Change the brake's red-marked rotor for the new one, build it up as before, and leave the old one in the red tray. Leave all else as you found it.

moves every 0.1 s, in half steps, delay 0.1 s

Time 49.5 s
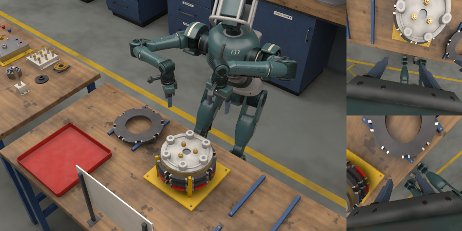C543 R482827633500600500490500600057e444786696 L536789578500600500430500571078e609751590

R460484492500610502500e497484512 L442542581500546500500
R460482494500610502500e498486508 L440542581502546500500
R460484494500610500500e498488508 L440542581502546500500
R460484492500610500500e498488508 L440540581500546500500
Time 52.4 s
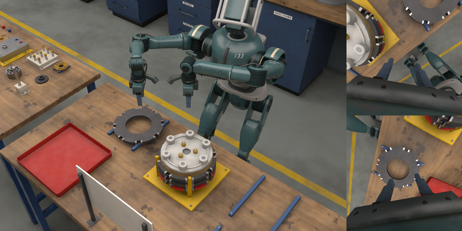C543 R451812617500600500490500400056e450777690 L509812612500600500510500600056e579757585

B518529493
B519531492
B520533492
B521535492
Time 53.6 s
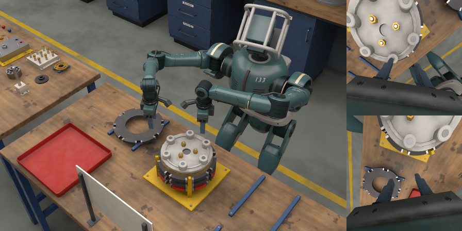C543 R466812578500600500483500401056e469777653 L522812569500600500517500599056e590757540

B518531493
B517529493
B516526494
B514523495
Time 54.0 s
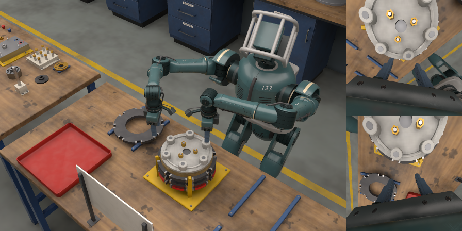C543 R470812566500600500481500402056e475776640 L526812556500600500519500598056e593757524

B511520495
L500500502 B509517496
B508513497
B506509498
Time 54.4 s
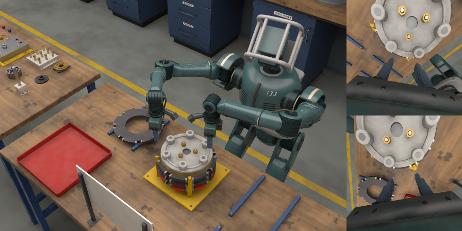C543 R472812558500600500480500402056e479776631 L529812547500600500520500598056e595757513

B503505499
hold
hold
hold
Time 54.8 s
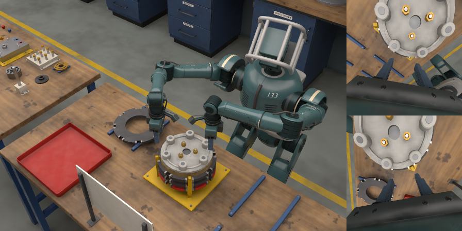C543 R473812557500600500479500402056e479776630 L529812546500600500521500598056e596757512

hold
hold
R520504503500500500473 L517504483500496500473
R542510506 L536508466500490500500
R567516508 L555512445500486500500
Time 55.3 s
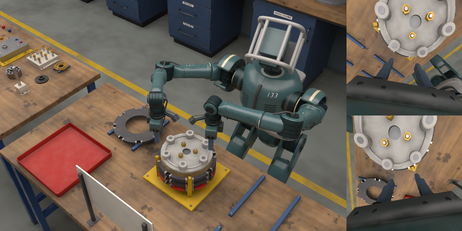C543 R474812558500600500479500402051e479777630 L530812545500600500520500598053e597757511

R583520510 L566514432500482500500
R587524511 L572516428502480500500e584506455
R581528510 L572516430502480500500
R559542509 L557512445500484500500
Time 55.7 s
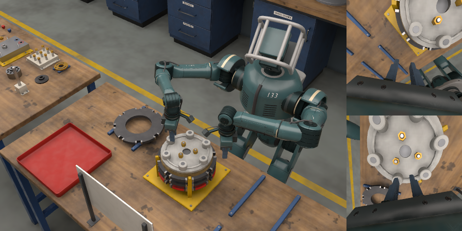C543 R493817560499600500479500402029e478779632 L546816529500600500505500600029e618759499

R536554506 L540508462500490498500
R516554503 L519506481500494498500
R504544500 L506502494
R500524500
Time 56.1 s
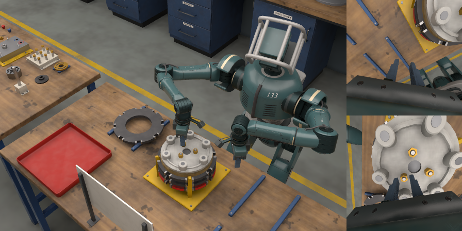C543 R500827561500600500479500402029e478783632 L553817522500600500498500600029e624761496

R498508500
hold
R500500500500500500471
hold
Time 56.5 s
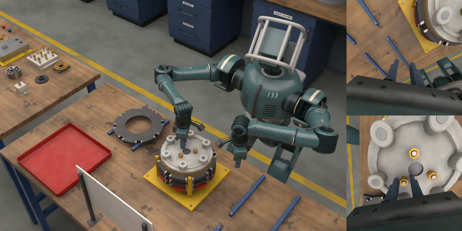C543 R500830561500600500479500402029e478784632 L553817522500600500498500600029e624761496

hold
hold
hold
hold
R500498500498454500500
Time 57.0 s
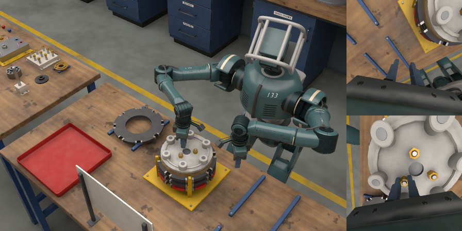C543 R500830561500600500479500402018e478784633 L553817522500600500498500600029e624761496

R500498500498406500500
R502498500500388500500
R500498500500388498500e500500500
R500498500500388498500
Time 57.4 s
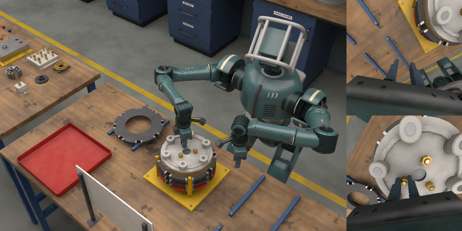C543 R500830561500600500544500410018e478785633 L553817522500600500498500600029e624760496

R500498500500388498500
R500498500500388498500
R500498500500388498500
R500498500500388498500e500496502
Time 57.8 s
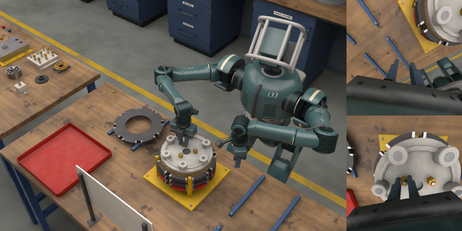C543 R500830562500600500597500474018e478786633 L553817522500600500498500600029e624760496

R500498500500386498500
R500498500500388498500
R500498498500388498500
R500498498500388498500
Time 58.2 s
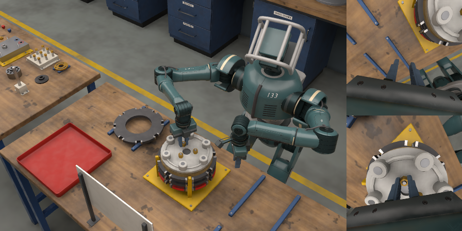C543 R499830561500600500583500555018e478786633 L553817522500600500498500600029e624761496

R502498498500386498500
R502498498500388498500
R502498498502388498500
R502498498502388498500e500498498
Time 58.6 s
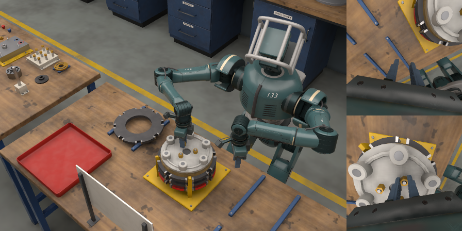C543 R499830561500600500513500599018e478788632 L553817522500600500498500600029e624761496

R502498498500388500500
R502498500500388500500
R502498500500386500500
R502498500500386500500
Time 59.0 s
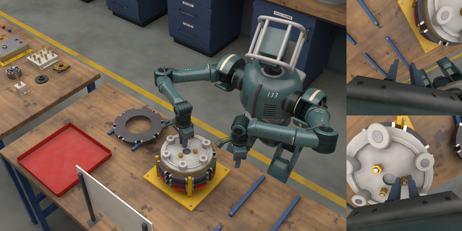C543 R499830561500600500434500575018e478788632 L553817522500600500498500600029e624760496

R502498500502388500500
R502498500502388500500
R502498500502394500511
R502498500502434500500e502494498
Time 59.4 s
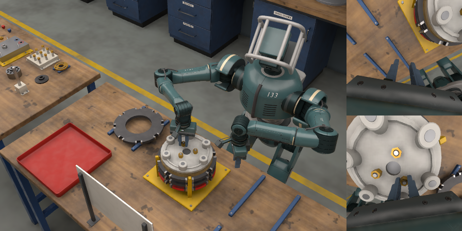C543 R500830561500600500400500500018e478789632 L553817522500600500498500600029e624760496

hold
R500500500500498500500
R500502500500508500500
R500502500500550500500
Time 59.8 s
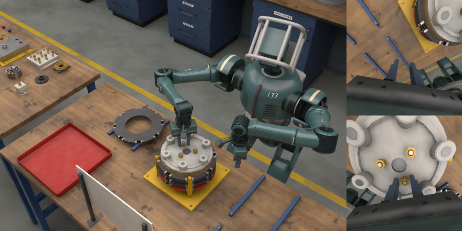C543 R500830561500600500402500481029e478788632 L553817522500600500498500600029e624761496

R500500500500594500500
R498500500500614500500
R498500500500618500500
R500500500500620500500e500490502
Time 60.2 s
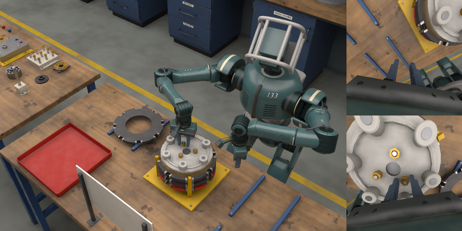C543 R500830561500600500413500548029e478788632 L553817522500600500498500600029e624761496

R500500502500618500500
R500500502500618500500
R500500500500618500500
R500500500500618500500
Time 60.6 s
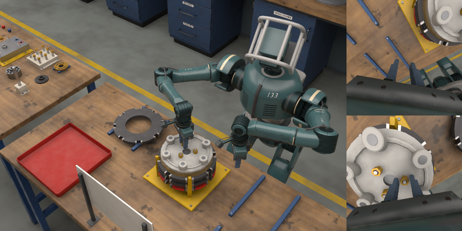C543 R500830561500600500483500599029e478787632 L553817522500600500498500600029e624760496

R500500500500618500500
R500500500500618500500
R500500500500618500500e500494502
R500500500500618500500
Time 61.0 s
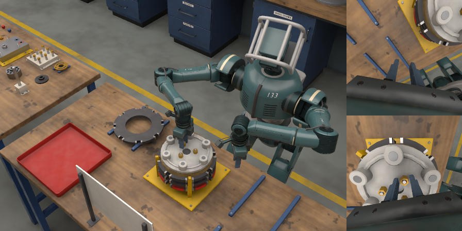C543 R500830561500600500567500575029e478787632 L553817522500600500498500600029e624761496

R500498500500618502500
R500500500500618502500
R500500500500618500500e500492502
R500500500500618500500
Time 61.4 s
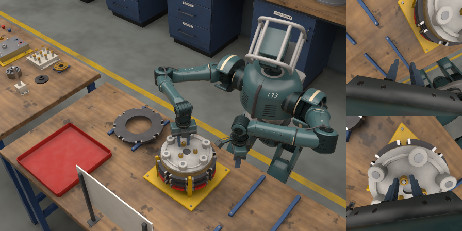C543 R500830561500600500600500495029e478786632 L553817522500600500498500600029e624761496

R500500500500618500500
R500500500500618500500
R500500500500618500500
R500500500500618500500e500488504
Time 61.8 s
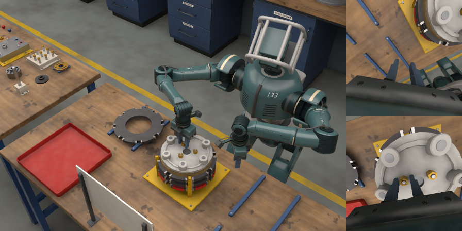C543 R500830561500600500558500419029e478785633 L553817522500600500498500600029e624761496

R500500500500618500500
R500500500500618500500
R500500500502610500471
R500500500502568500500
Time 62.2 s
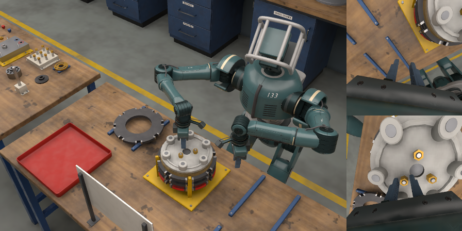C543 R500830561500600500473500404028e478783633 L553817522500600500498500600029e624761496

R500500500500524500500
hold
hold
hold
R500500500500450500500
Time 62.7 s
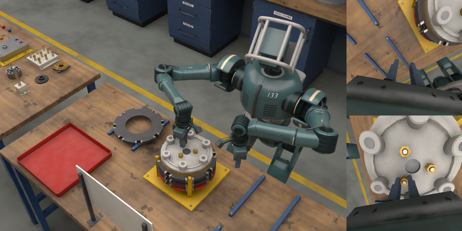C543 R500830561500600500455500411018e478783633 L553817522500600500498500600029e624761496

R500500500500400500500
R500500500498384500500
R500500500498382500500
R500500500500382500500
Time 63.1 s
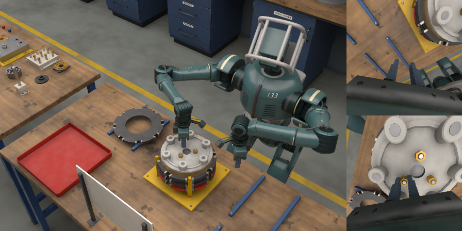C543 R500830561500600500523500403018e478785633 L553817522500600500498500600029e624761496

R500500500500382500500e500500500
R500500498500382498500
R500500498500382498500
R500500498500382498500
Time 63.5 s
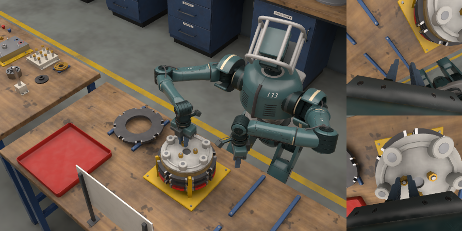C543 R500830561500600500590500457018e478786632 L553817522500600500498500600029e624761496

R500500498500382498500
R502500498500382498500e500498500
R502500498500382498500
R502500498500382498500
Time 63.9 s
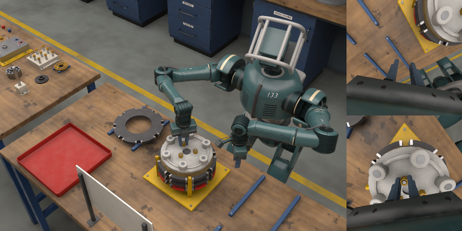C543 R500830561499600500594501533018e478786632 L553817522500600500498500600029e624760496

R502500498500380498500
R502500498500380498500
R502500500502382498500
R502500500502382498500
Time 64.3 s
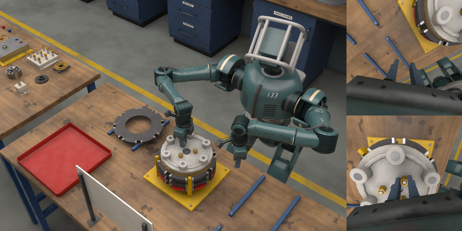C543 R499830561499600500522501598018e478787632 L553817522500600500498500600029e624760496

R502500500502382498500e500498500
R502500500502382498500
R502500500502382498500
R502500500502382500500
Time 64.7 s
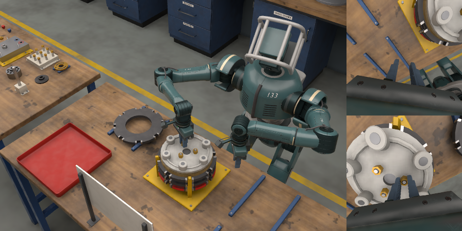C543 R499829561500600500438500578018e478788632 L553817522500600500498500600029e624761496

R502500500502382500500
R502500500502380500500
R502500500502390500511
R502500500502432500500
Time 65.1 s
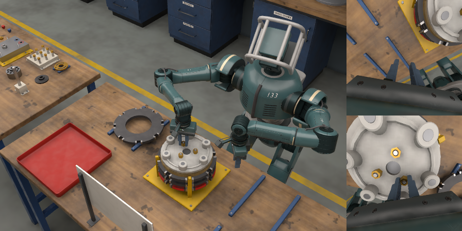C543 R500829561500600499401500511018e478789632 L553817522500600500498500600029e624761496

R500500500500476500500
hold
R498500502500508500500
R500500500502550500500e500490502
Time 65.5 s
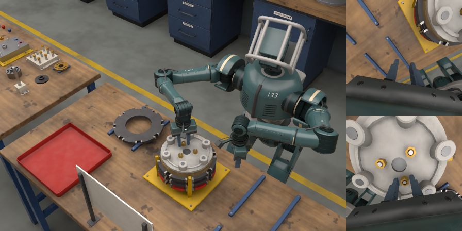C543 R500829561500600500402500481029e478789632 L553817522500600500498500600029e624761496

R500500500500596500500
R500500500500614500500
R500500500500618500500
R500500500500618500500
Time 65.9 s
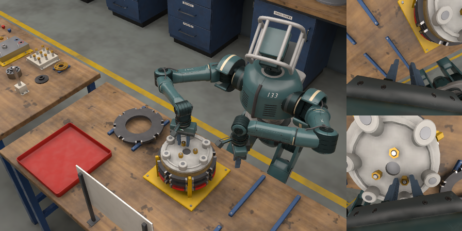C543 R500829561500600500413500548029e478788632 L553817522500600500498500600029e624761496

R500500500500618500500
R500500500500618500500
R500500500500618500500e500490502
R500500500500618500500
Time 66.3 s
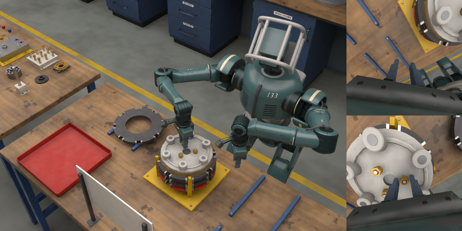C543 R500829561500600500472500596029e478788632 L553817522500600500498500600029e624761496

R500500500500618500500
R500500500500618500500
R500500500500618500500
R500500500500618500500
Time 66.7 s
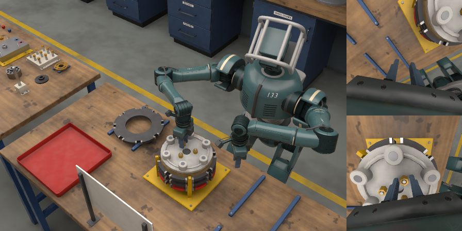C543 R500829561500600500558500582029e478787632 L553817522500600500498500600029e624760496

R500500500502618500500e500494500
R500500500502618500500
R500500500500618502500
R500500500500618502500
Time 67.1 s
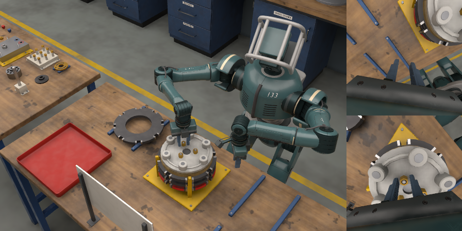C543 R500829561500600500600500495029e478786632 L553817522500600500498500600029e624760496

R500500500500618500500e500488504
R500500500500618500500
R500498500500618500500
R500498500500618500500
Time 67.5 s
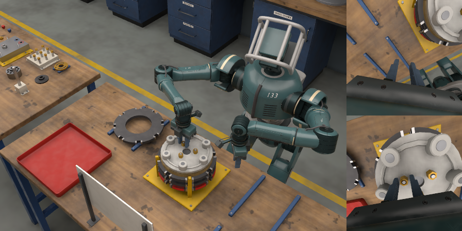C543 R500829561500600500558500419029e478784633 L553817522500600500498500600029e624761496

R500500500500618500500
R500500500500618502500
R500500500500610502471
R500500500500568500500
